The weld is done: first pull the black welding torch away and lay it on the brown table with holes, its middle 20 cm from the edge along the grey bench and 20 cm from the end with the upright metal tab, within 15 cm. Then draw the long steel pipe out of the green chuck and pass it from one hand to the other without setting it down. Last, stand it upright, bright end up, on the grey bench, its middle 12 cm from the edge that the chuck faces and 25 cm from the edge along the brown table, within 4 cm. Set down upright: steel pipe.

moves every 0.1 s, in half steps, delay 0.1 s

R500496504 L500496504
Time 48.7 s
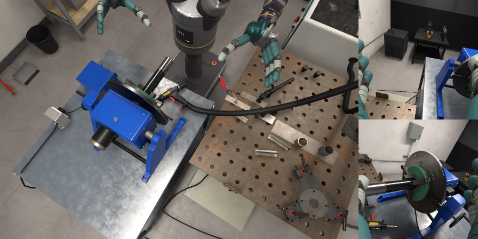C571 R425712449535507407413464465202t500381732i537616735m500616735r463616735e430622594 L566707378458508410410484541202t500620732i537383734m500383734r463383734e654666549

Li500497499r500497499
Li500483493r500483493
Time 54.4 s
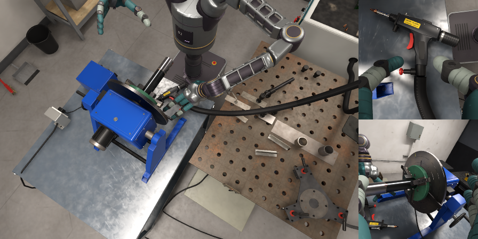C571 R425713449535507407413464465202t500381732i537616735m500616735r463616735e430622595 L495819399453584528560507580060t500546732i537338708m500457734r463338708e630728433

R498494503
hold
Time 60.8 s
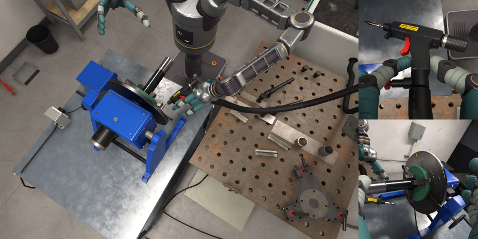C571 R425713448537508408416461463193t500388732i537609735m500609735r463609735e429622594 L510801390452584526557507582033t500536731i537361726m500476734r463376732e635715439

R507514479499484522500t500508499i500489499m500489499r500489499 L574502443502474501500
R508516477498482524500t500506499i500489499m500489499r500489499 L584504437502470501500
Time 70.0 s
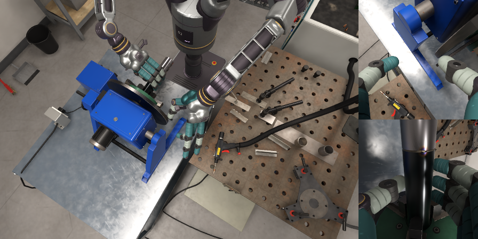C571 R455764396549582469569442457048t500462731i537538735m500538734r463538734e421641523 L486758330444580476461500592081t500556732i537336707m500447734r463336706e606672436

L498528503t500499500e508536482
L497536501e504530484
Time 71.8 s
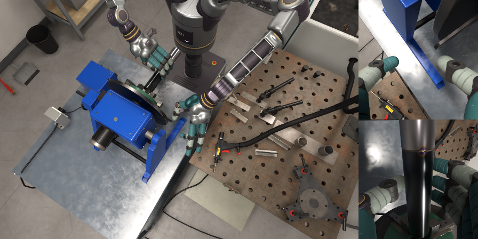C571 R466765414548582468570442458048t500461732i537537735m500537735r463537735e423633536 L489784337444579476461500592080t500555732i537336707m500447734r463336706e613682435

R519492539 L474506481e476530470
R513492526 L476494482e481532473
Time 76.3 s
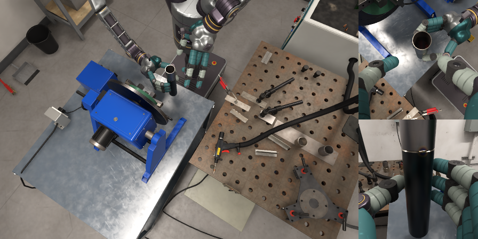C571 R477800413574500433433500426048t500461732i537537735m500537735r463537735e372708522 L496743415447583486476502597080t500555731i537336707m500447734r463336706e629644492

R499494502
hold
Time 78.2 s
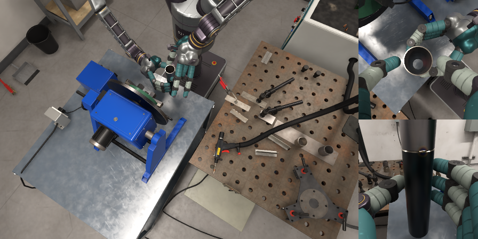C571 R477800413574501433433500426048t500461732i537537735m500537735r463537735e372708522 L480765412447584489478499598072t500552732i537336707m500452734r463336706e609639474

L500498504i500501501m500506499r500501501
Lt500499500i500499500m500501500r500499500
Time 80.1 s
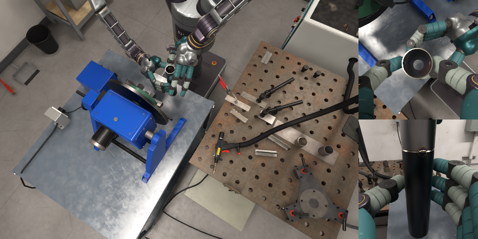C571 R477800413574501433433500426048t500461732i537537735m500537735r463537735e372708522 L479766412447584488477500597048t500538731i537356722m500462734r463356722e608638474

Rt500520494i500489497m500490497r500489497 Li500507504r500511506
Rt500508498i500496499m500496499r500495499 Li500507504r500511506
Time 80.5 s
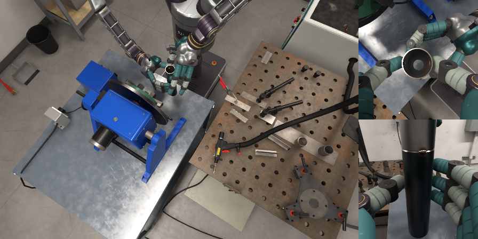C571 R477800413574501433433500426049t500460732i537538735m500538735r463537735e372708522 L479766412447584488477500597048t500538731i537365728m500462734r463369729e608638474

Rt500499500i500502500m500502500r500502500
Rt500498500i500502500m500502500r500502500 Li500504502
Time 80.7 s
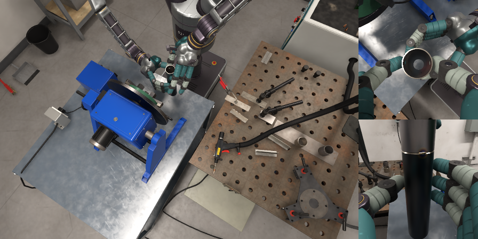C571 R477799413574500433433500426052t500459732i537539735m500539735r463539735e372708522 L479767412447584488477500597048t500538731i537368729m500462734r463374732e608638474

Rt500496500i500505500m500504500r500505500 Li500505502
Rt500490500i500509500m500509500r500509500
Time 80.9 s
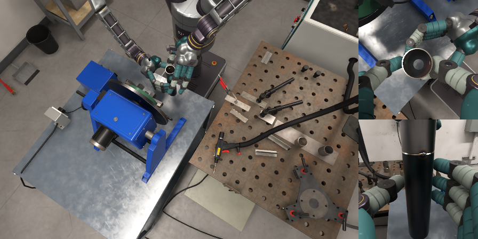C571 R477799413574500433433500426054t500458732i537540735m500540735r463540735e372708522 L479767412447584488477500597048t500538731i537370730m500462734r463376732e608638474

hold
Li500502501
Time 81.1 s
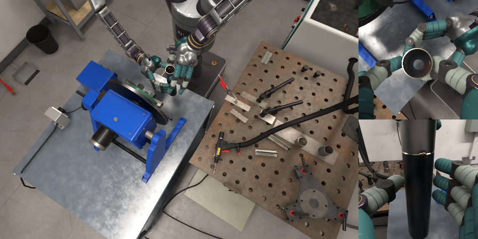C571 R477799413574500433433500426065t500452732i537546735m500545735r463546735e372708522 L479767412447584488477500597048t500538731i537374732m500462734r463376732e608638474

hold
hold
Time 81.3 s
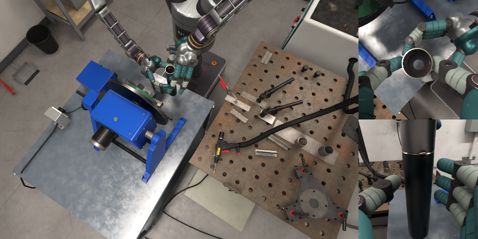C571 R477799413574500433433500426071t500449732i537548735m500548735r463548735e372708522 L479767412447584488477500597048t500538731i537375732m500462734r463376732e608638474

Rt500499500i500501500m500501500r500501500
R496494507t500494500i500507500m500507500r500507500
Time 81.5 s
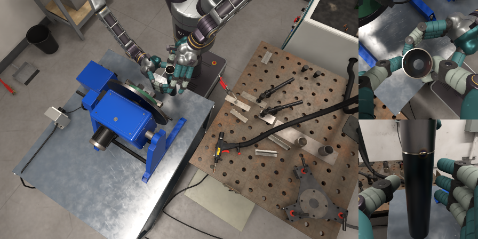C571 R477799413574500433433500426072t500448732i537549735m500549735r463549735e372708522 L479767412447584488477500597048t500538731i537375732m500462734r463376732e608638474

R489492512
R478488522t500495500 L503494502
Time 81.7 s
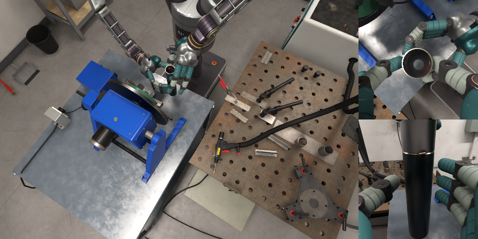C571 R476799414574500433433500426078t500446732i537552735m500552735r463552735e372707522 L479767412447584488477500597048t500538731i537375732m500462734r463376732e608638474

R470484532 L508498498
R462478538 L515502490
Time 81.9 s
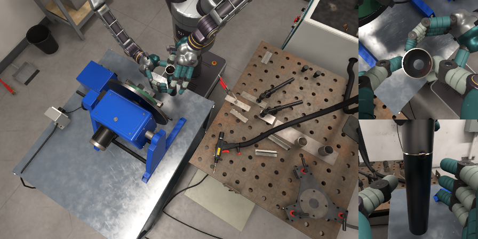C571 R473798416574501433433500426083t500443732i537555735m500555735r463555735e371706524 L479767412447584488477500597048t500538731i537375732m500462734r463376732e608638474

R457474542 L522508482
R452474544 L526514475
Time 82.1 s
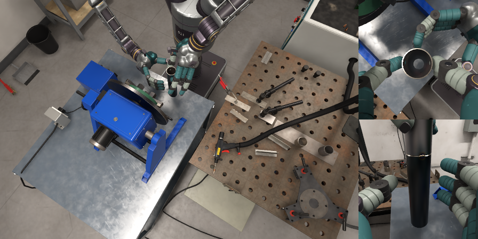C571 R469796420574501432432500426084t500443732i537555735m500555735r463555735e370703528 L481768410447584488477500597048t500538731i537375732m500462734r463376733e609639473

R454476545 L528518472
R455476543 L525520477
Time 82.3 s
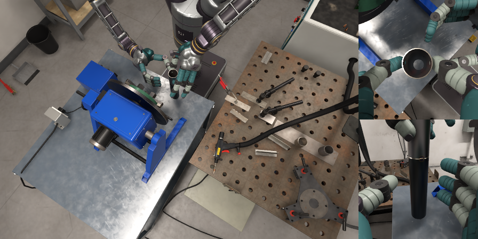C571 R464794425574501432432500426084t500443732i537555735m500555735r463555735e369699533 L484771407447584488478499597048t500538731i537375732m500462734r463376733e611642471

R458476541 L519518483
R467480534 L511518493
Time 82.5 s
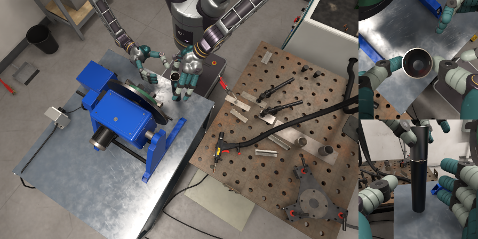C571 R459792429574502432432500426084t500443732i537555735m500555735r463555735e368695537 L486774404447584489478499597048t500538731i537375732m500462734r463376733e613645468

R474484525 L505518499
R487490515 L502518504498500499500
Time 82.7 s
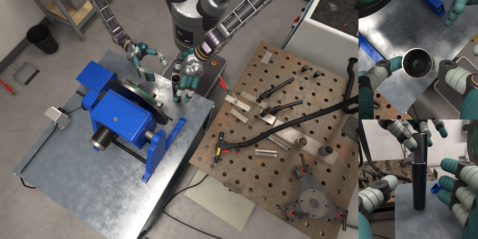C571 R455790432574501432432500426084t500443732i537555735m500555735r463555735e368692541 L487777403447584489478499597048t500538731i537375732m500462734r463376732e614647466

L503514506
L502508504
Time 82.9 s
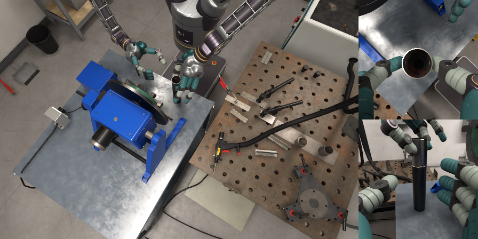C571 R454789433574501433433500426084t500443732i537555735m500555735r463555735e368691542 L487780403447584489478499598048t500538731i537375732m500462734r463376733e613648465

L505506503
hold
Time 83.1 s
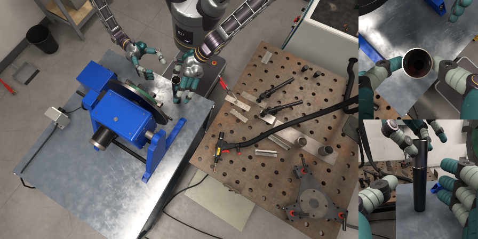C571 R454789433574501433433500426084t500443732i537555735m500555735r463555735e367691542 L486780403447584488478500598048t500538731i537375732m500462734r463376733e613648464

hold
hold
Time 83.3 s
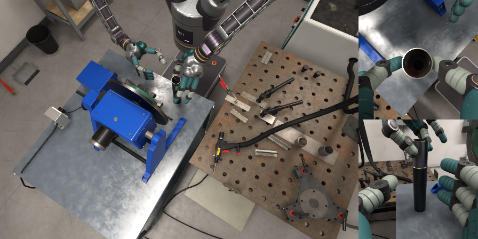C571 R454789433574501433433500426084t500443732i537555735m500555735r463555735e367692542 L487780403447584488478500598048t500538731i537375732m500462734r463376733e613648464

hold
hold
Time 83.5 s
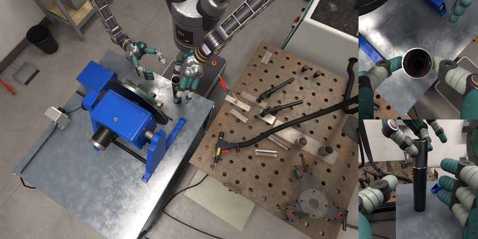C571 R454789433574501433433500426084t500443732i537555735m500555735r463555735e367692542 L487780403447584488478500598048t500538731i537375732m500462734r463376733e613648464

R503496499 L504504505
hold
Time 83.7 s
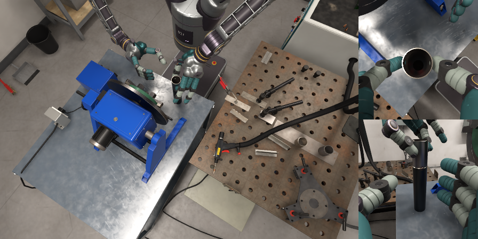C571 R454789433574501433433500426084t500443732i537555735m500555735r463555735e367692542 L487780403447584488478500598048t500538731i537375732m500462734r463376733e613648464

hold
hold
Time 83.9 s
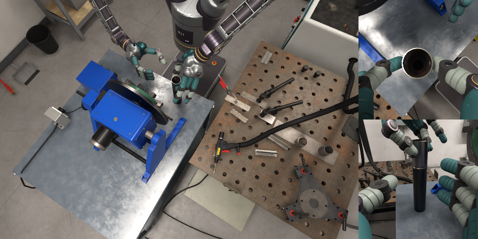C571 R454789433574500433433500426084t500443732i537555735m500555735r463555735e367692541 L487780403447584488478500598049t500538731i537375732m500462734r463376733e613647464

Lt500486496m500521494
Lt500498499m500504499
Lt500501500m500499500
Lt500501500m500499500
Lt500502500m500499500
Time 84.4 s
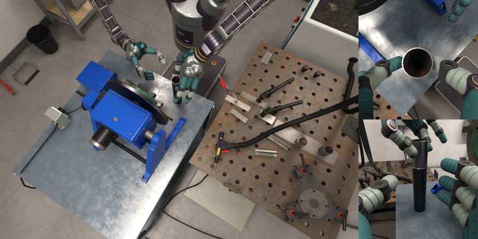C571 R454789433574501433433500426084t500443732i537555735m500555735r463555735e367692542 L487780403447584488478500597051t500540731i537375732m500460734r463376733e613647464

Lt500502500m500498500
Lt500509500i500487493m500492500r500487493
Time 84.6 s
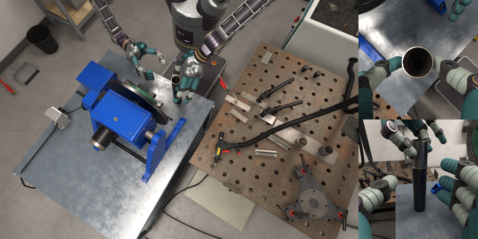C571 R454789433574501433433500426084t500443732i537555735m500555735r463555735e367692542 L487781403447584488478500598053t500541731i537375732m500459734r463376733e613648464

Lt500512500i500478488m500492500r500478488
Lt500509500i500471482r500478487
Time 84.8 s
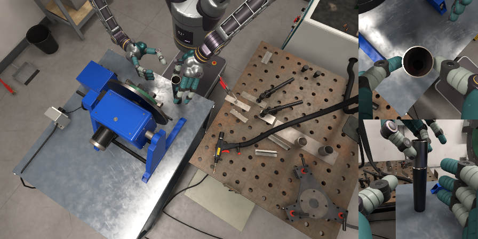C571 R455789433574501433433500426084t500443732i537555735m500555735r463555735e367692542 L487781403447584488478500597059t500544731i537373731m500457734r463373731e613648464

Lt500504500i500477484r500479486
L501494503t500504500i500484488m500496500r500482487
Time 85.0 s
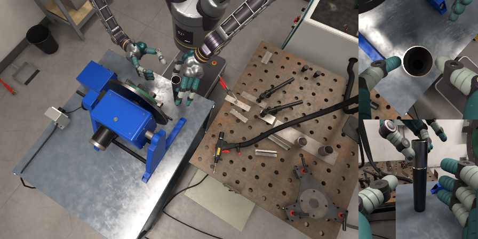C571 R455789433574501433433500426084t500443732i537555735m500555735r463555735e367692542 L487781403447584488478500597071t500551731i537354721m500452734r463356722e613647464

L505488503t500509500i500491493m500491500r500486489
L510480506i500495496
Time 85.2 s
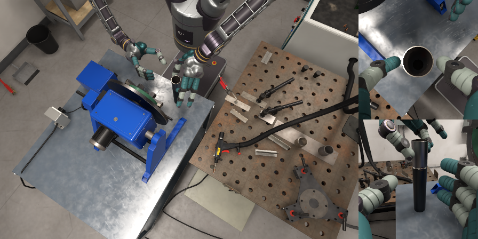C571 R455789433574501433433500426084t500443732i537555735m500555735r463555735e367692542 L487781403447584488478500597074t500552731i537341711m500450734r463344713e613647464

L517466507i500498498r500497497
L524456507
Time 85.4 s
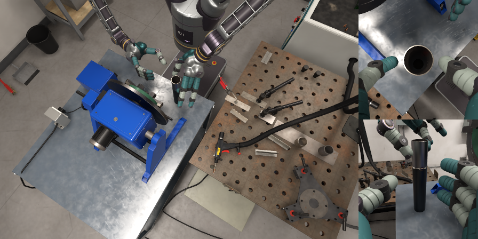C571 R454789433574501433433500426084t500443732i537555735m500555735r463555735e367692542 L488779403447584488478500597086t500558731i537337708m500444734r463338708e613647466

L531444506i500499499r500499499
L537440507i500496497
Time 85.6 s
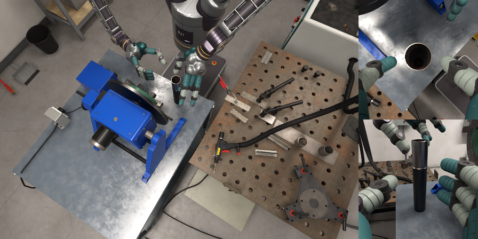C571 R455789433574500433433500426084t500443732i537555735m500555735r463555735e367692542 L490775404447584487477500597089t500560731i537338709m500443734r463337707e615645470

L541440505e524490546
L542444503i500498498e533502539
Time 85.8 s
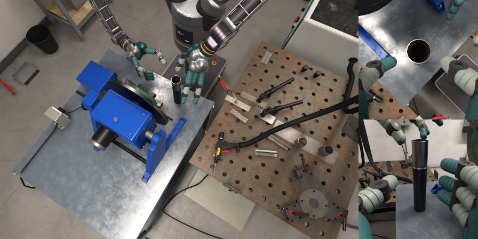C571 R454789433574500433433500426084t500443732i537555735m500555735r463555735e367692542 L494769405448584487477501597089t500560731i537338708m500443734r463336707e618643477

L546442501e548518532
L553438500e553524532
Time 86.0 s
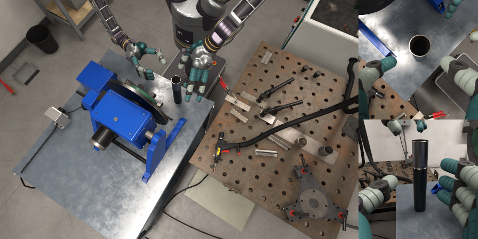C571 R454789433574500433433500426084t500443732i537555735m500555735r463555735e367692541 L498763405448584487477501597090t500560731i537335706m500443734r463336707e621641483

L547446502e542520527
L533460503e530518512
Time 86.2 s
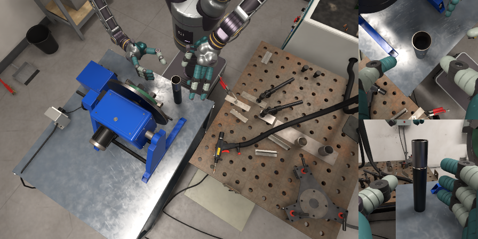C571 R454789433574500433433500426084t500443732i537555735m500555735r463555735e367692542 L504757405447584487477501597090t500560731i537336706m500443734r463336707e626643488

L517476503e514512499
Le502504492
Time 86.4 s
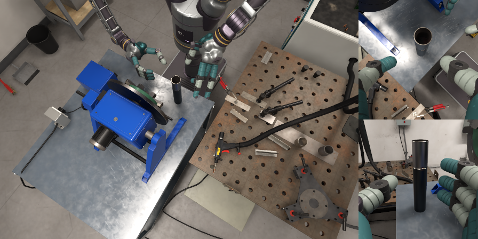C571 R455789433574500433433500426084t500443732i537555735m500555735r463555735e367692542 L508752405447584487477501597090t500560731i537336706m500443734r463336707e630645491

hold
hold
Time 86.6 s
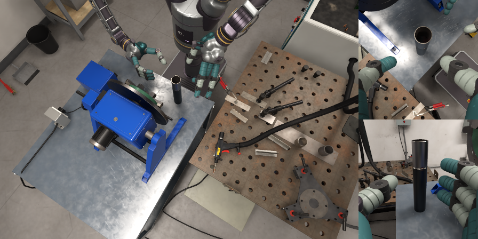C571 R455789433574501433433500426084t500443732i537555735m500555735r463555735e367692541 L509751405447584488478500597090t500560731i537336706m500443734r463336707e631646491

hold
hold
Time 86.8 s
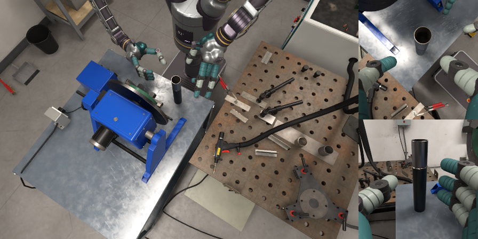C571 R455789433574501433433500426084t500443732i537555735m500555735r463555735e367692541 L508751405447584488478500598090t500560731i537336706m500443734r463336707e631646490

L501496503
hold
